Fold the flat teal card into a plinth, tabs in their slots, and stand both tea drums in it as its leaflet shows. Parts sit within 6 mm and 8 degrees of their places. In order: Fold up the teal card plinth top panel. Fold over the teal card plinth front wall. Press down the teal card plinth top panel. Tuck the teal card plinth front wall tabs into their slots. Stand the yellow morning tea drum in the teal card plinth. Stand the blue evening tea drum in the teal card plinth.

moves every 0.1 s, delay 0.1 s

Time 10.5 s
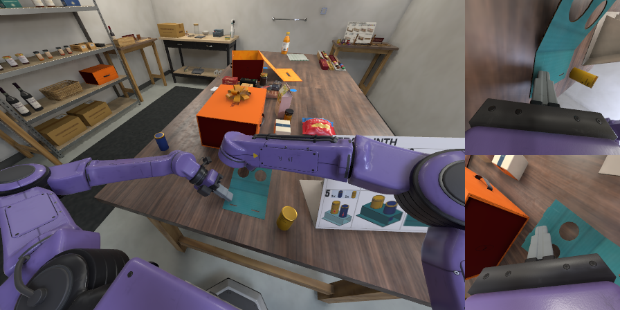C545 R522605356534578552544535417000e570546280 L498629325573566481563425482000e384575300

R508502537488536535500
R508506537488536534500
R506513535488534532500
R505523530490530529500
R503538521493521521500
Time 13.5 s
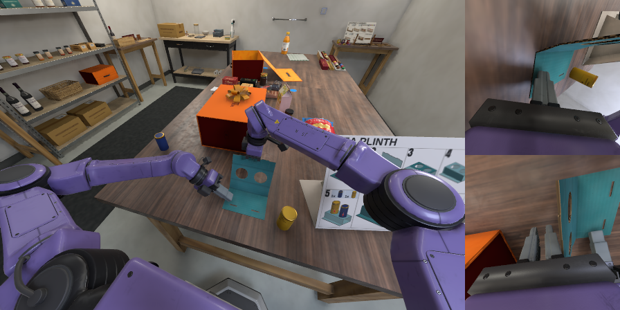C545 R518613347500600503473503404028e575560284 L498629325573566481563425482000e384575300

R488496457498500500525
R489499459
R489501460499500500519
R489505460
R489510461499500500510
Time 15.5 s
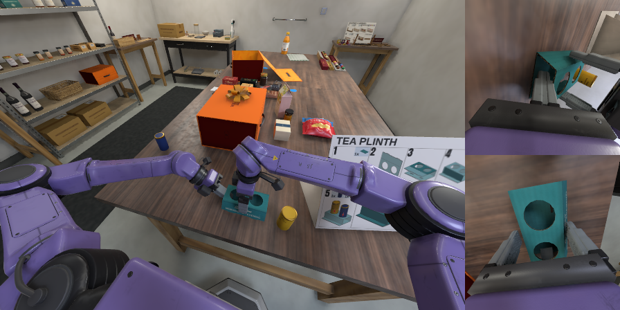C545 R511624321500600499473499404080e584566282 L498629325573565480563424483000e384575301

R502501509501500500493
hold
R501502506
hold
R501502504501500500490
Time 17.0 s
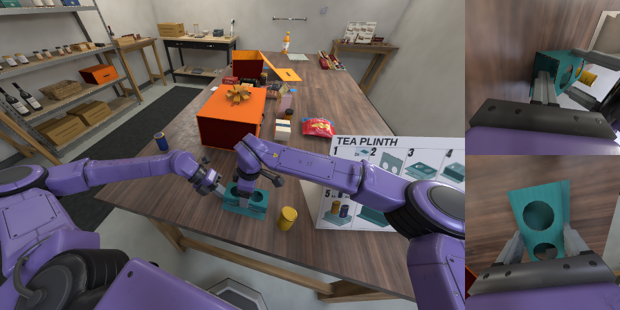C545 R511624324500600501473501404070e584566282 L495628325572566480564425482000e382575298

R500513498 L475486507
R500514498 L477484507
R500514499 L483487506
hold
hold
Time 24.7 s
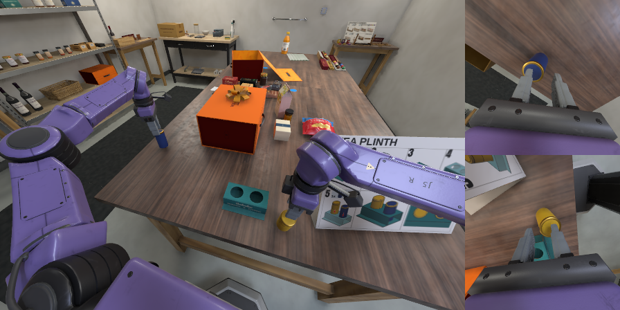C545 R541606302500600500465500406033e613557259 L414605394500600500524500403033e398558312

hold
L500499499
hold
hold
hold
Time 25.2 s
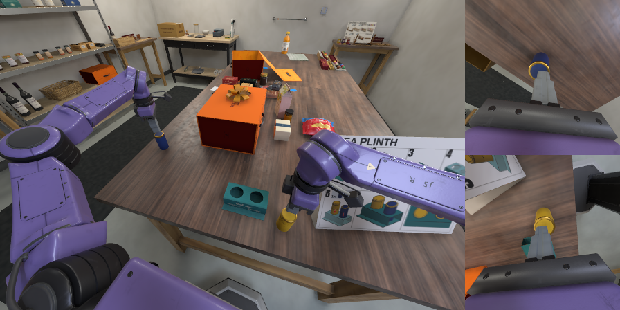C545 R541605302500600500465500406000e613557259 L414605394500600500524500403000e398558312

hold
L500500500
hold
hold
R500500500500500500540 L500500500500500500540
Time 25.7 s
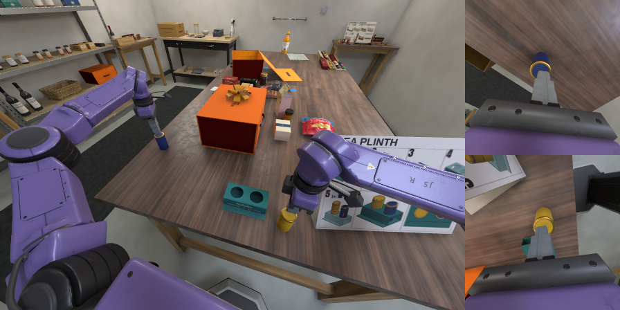C545 R541605302500600500465500406000e613557259 L414605394500600500524500403000e398558312

R500500500500500500540 L500500500500500500540
R500500500500500500540 L500500500500500500540
R500500500500500500535 L500500500500500500537
hold
hold
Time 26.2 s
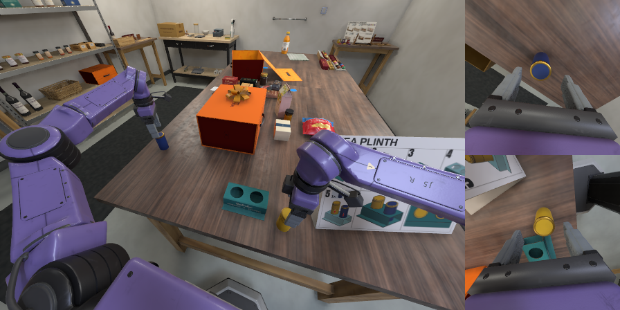C545 R541605302500600500465500406075e613557259 L414605394500600500524500403075e398558312

R500506499 L500505501
R499516498 L499515503
R499526497 L499525504
R499532498 L499532504
R499531499 L500531502
R499526499 L500526501
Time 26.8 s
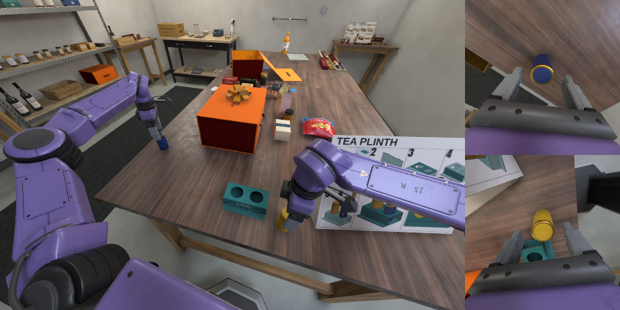C545 R540613301500600500465500406075e613561259 L413612396500600500524500403075e398561313

R500518499 L500518500
hold
hold
hold
R500501500500500500460 L500500499500500500460
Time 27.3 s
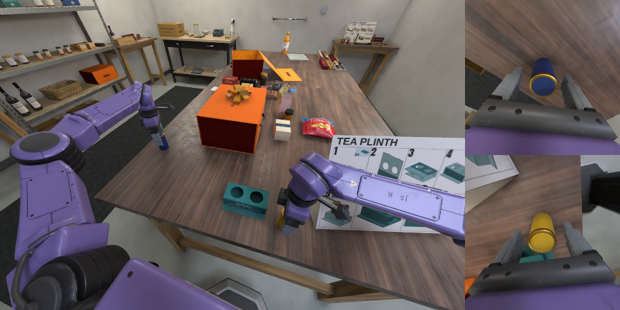C545 R540618301500600500465500406075e614563260 L413618396500600500524500403075e398562313

R500500500500500500460 L500500499500500500460
R500500500500500500460 L500500499500500500460
R500500500500500500460 L500500500500500500490
R500500500500500500490 L500500500500500500490
R500500500500500500490 L500500500500500500490
R500500500500500500490
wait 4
R500497500 L500497500
R500493500 L500494500
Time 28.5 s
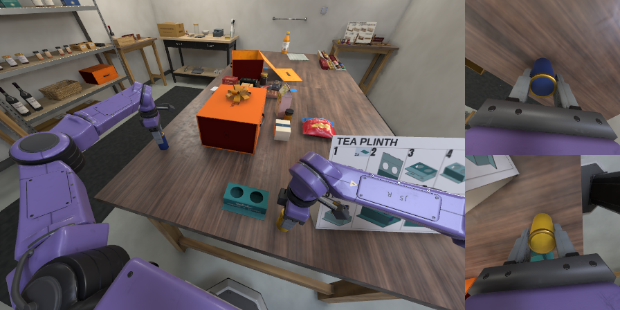C545 R540619301500600500465500406043e613563260 L413618396500600500524500403043e398562313

R500487500 L500487500
R500482500 L501482500
R500476500 L501475499
R500472499 L501471499
R500470499 L500470500
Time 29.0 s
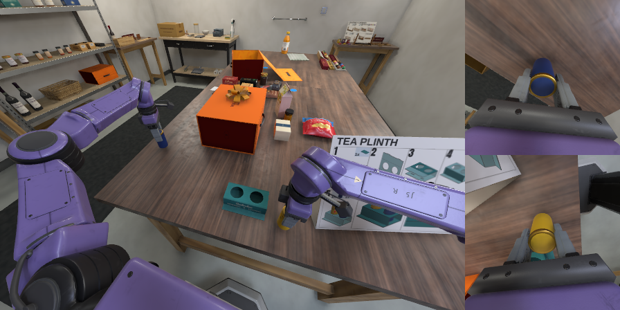C545 R540613301500600500465500406043e613560259 L414613396500600501524500403043e398560313

R500472499 L499472500
R500479500 L500480500
hold
hold
L500498500
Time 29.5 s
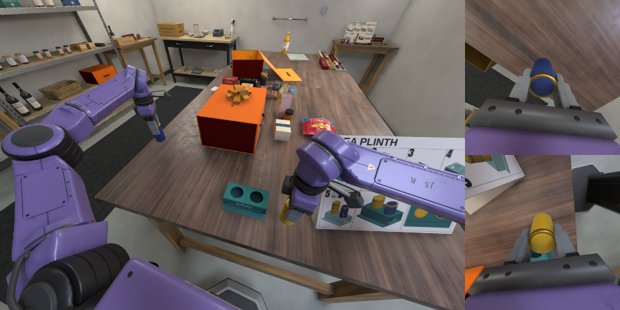C545 R540605301500600500465500406043e612556259 L414604396500600500524500403043e400557313

hold
hold
hold
R490496506500491500500 L507498488500489500500e489504492
R480492513500480500500 L514496477500478500500e481506486
R467486521500467500500 L521493464500465500500
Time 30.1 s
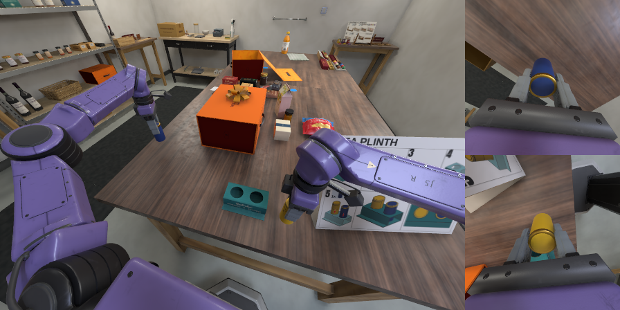C545 R538604302500600500471500404043e610556260 L415604393500600500532500405043e397558311

R459483525500460500500 L526491456500457500500
R454481528501455500500 L529491450499451500500
R452481530501453500500 L531491448499449500500
R452480530501452500500 L532490447499448500500
R452480530501451501500 L532490447499448499500
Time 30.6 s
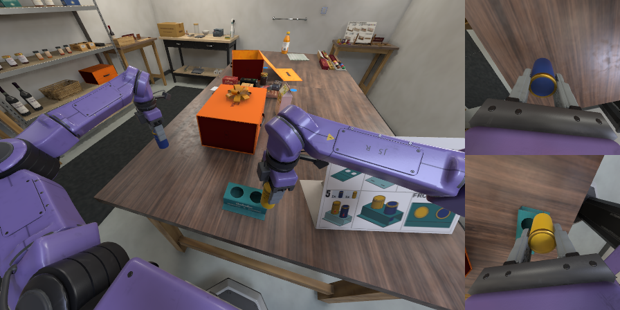C545 R522597313500600500526500404043e594549271 L425601376500600501580501440043e387561302

R453483529501452501500 L532490447500448499500
R455488527501455501500 L532491447500448499500
R462501524501465500500 L532491447499449500500
R470514519501477500500 L531491449499451500500
R478526514 L527492456499457500500
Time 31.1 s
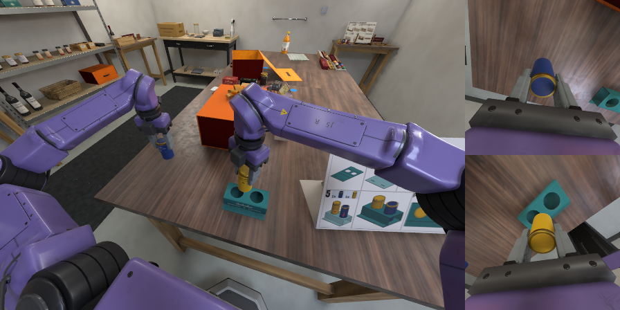C545 R506594323500600500572500430043e577545278 L437597357500600501600500502043e383565297

R485530510500495501500 L521493465499465500500
R491524506 L514496477499477500500
L508498487
hold
hold
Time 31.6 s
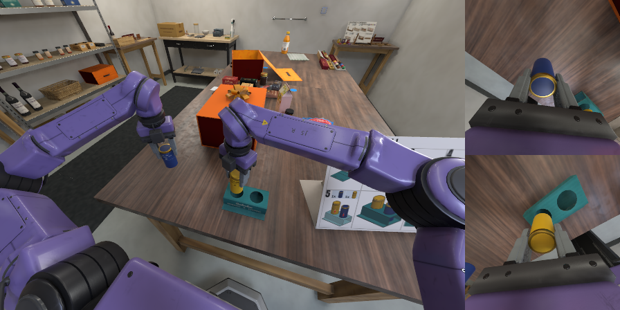C545 R502602325500600500575500434043e573550280 L443596348500600501595500532043e382566295

hold
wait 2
R501502500500499500500
R501505500
R501507500
R501508500500499500500
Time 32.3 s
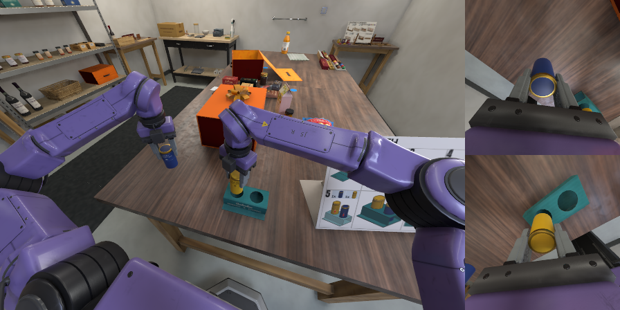C545 R502604325500600500575500434043e574551281 L443596347500600500594500533043e382566296

R501507500500498500500
R501508500
R500508499
R500508499
R500508499
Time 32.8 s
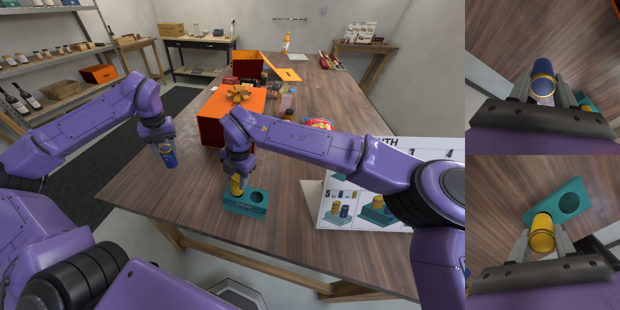C545 R502607325500600500576500436043e574552281 L443596347500600500594500533043e382566296

R500508500
R500508500
R500508500
hold
hold
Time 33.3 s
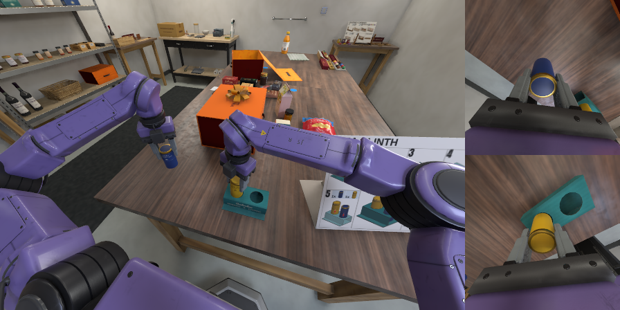C545 R502609325500600500576500436043e574554282 L443596347500600500594500533043e382566296

hold
hold
R501508500
R501516500
R501522500
R500522500
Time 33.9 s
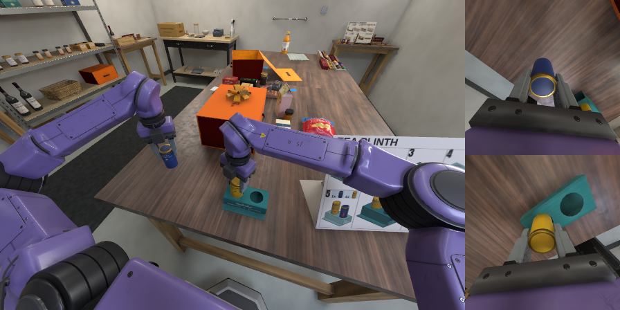C545 R503613325500600500576500435043e575556282 L443596347500600500594500533043e382566296

R500516500
R500511499500500500514
hold
hold
hold
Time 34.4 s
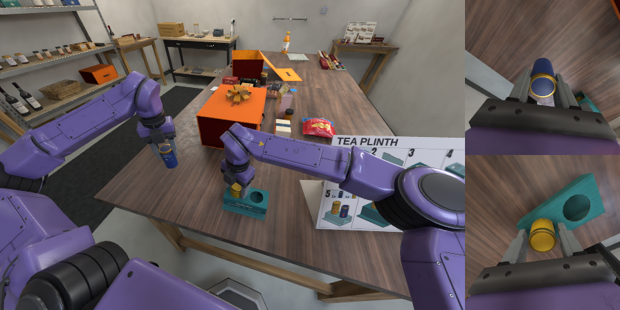C545 R503618325500600500576500435057e575558283 L443596347500600500594500533043e382566296

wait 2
R500499500
R500492500
R500483500 L503499499
R500469500 L518496493500502500500
R503459497500500500518 L538492486500505500500
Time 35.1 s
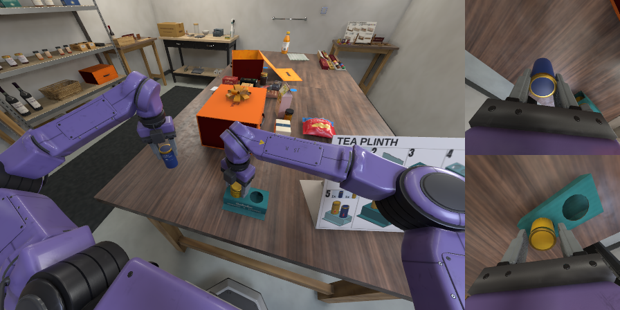C545 R503614325500600500576500436057e575556282 L444596347500600500595500533043e382566296

R519457487 L558488479500508500500
R539462475 L572486474500509500500e531472531
R558471464 L580485471500510499500
R568478457500500500500 L584485469500510499500
R573486453 L585487469500511499500
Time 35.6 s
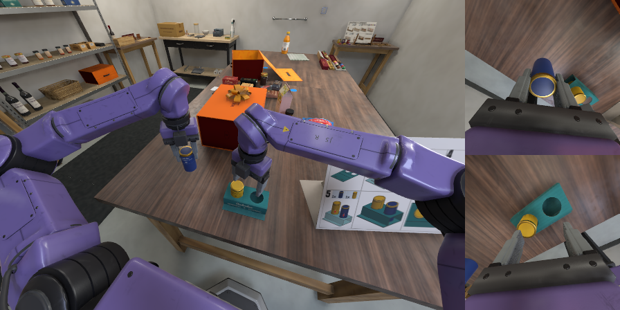C545 R516601317499600501576501436075e589549274 L468591338499600501598501522043e393555307

R574492451 L585489469500511499500
R575496451 L585492470500511499500
R576499450 L586494470500511499500
R576500451 L586496470500511499500
R573501452 L583500471500510499500
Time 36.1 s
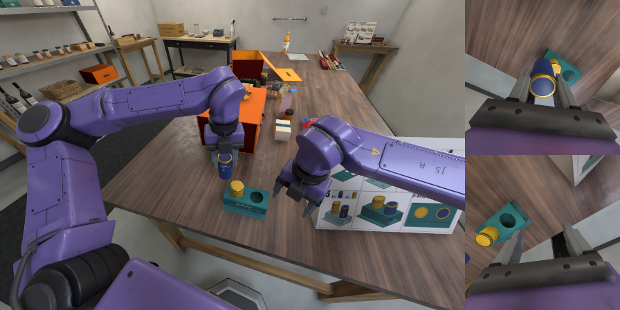C545 R547598298499600501576501436075e614550253 L503588326499600501600501507043e418546319

R564501457 L570513476500509499500
R552501465 L552527481
R533501476 L532539489499504498500
L515542495
R506500495 L505533499
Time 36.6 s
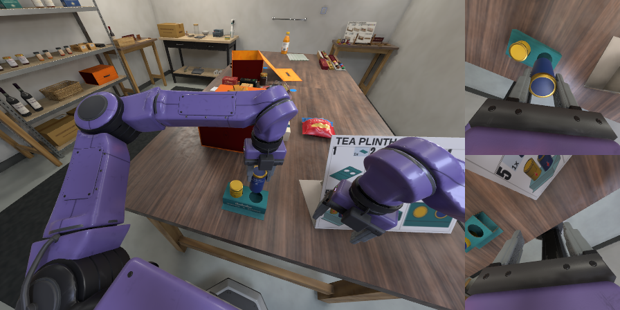C545 R562599287499600501576501436075e625554232 L519599321500600500600500499043e435547324

hold
hold
hold
hold
hold
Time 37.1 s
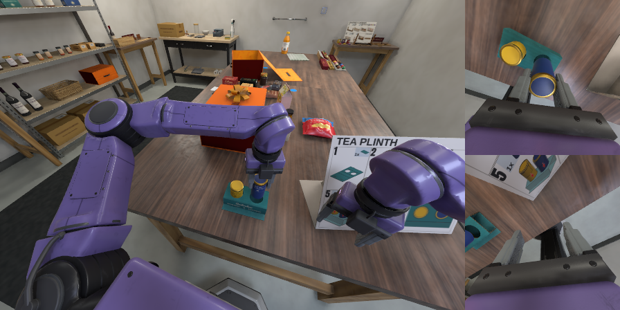C545 R563599287500600500576500435075e625554231 L519602321500600500600500499043e435550325

hold
L500500500
L500501500
L500503500
L500506500
L500507500
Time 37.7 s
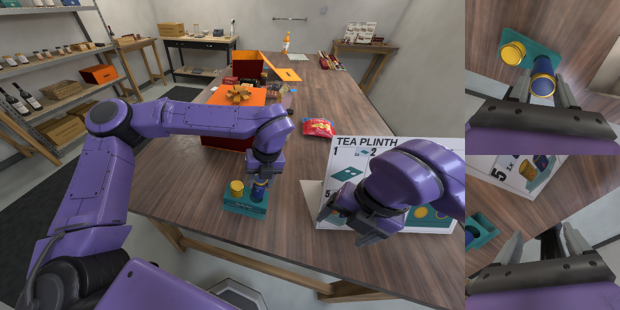C545 R563599287500600500576500435075e625554231 L519603321500600500600500499043e435550325

L500508499
L500508499
L500508499
L500508500e501507502
L500508500e501507502
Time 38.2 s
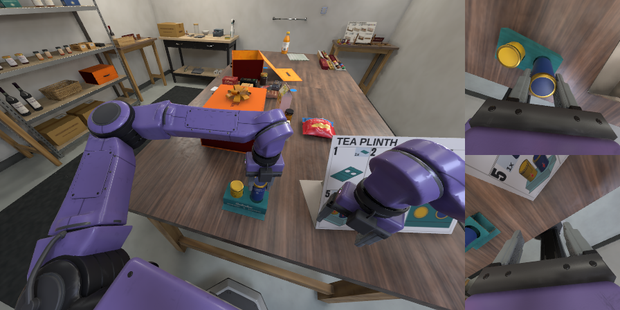C545 R563599287500600500576500436075e625554231 L520606321500600500600500499043e436552326

L500508500e501507502
L500508500
L500508500
L500506499
L500504499
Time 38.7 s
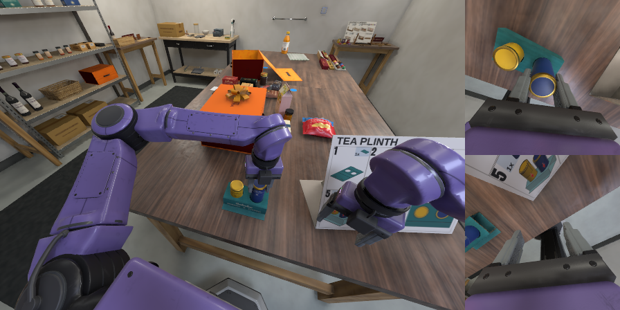C545 R563598287500600500576500435075e625554231 L520609321500600500600500499043e436554326

hold
hold
hold
L500508500
L500516500
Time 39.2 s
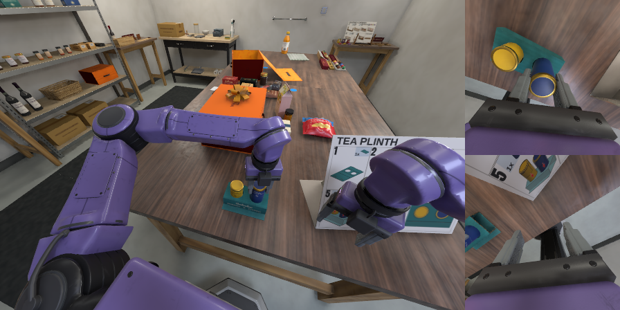C545 R563598287500600500576500436075e625554231 L520610320500600500600500499043e436554327

L499522500
L499521500
L500516501
L500511500500500500514
L500506500500500500509
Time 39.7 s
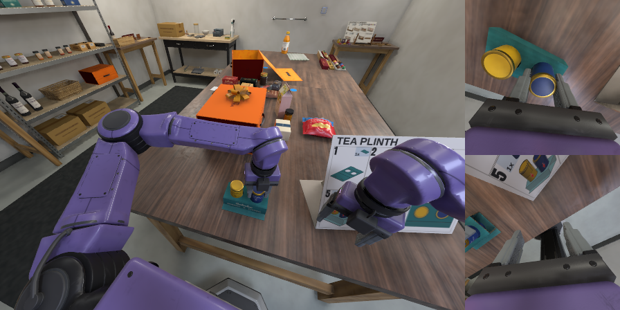C545 R563598287500600500576500435075e625554231 L520617321500600500600500499058e436557328

hold
hold
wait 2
L500498500
L500492500
L500483500
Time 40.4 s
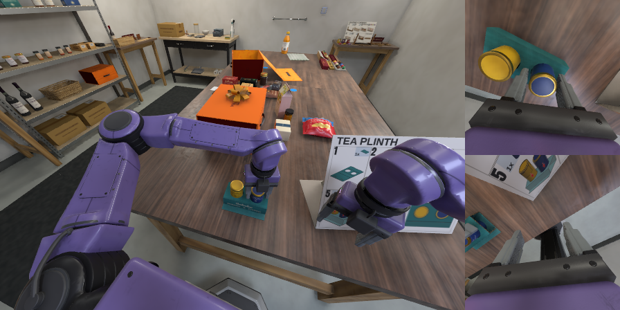C545 R563598287500600500576500435075e625554231 L520616321500600500600500499052e436557328

L500469500
L498458498500500500523
L490453491
L481452483
L472453477
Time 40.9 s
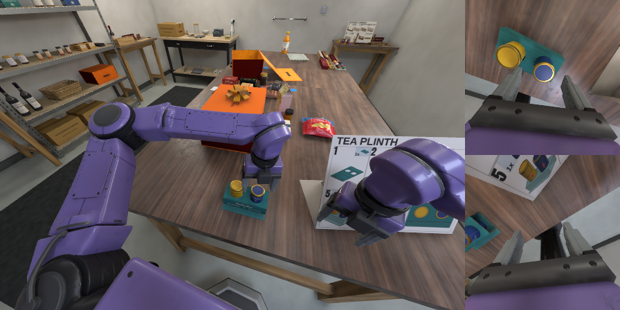C545 R563598287500600500576500436075e625554231 L517601318501600500600499499075e433551325

L469454474
L470460476
L476467480500500501500
L484479486
hold
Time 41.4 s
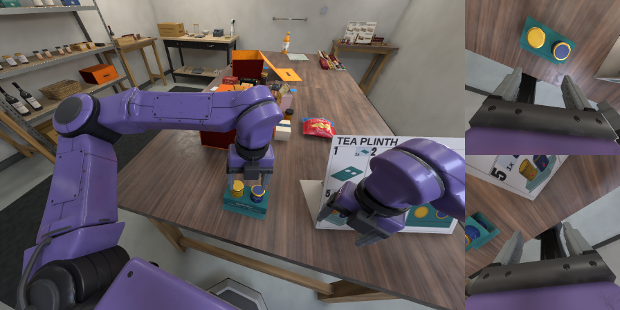C545 R563598287500600500576500435075e625554231 L507588310501600501600499499075e425545321

hold
hold
hold
hold
hold
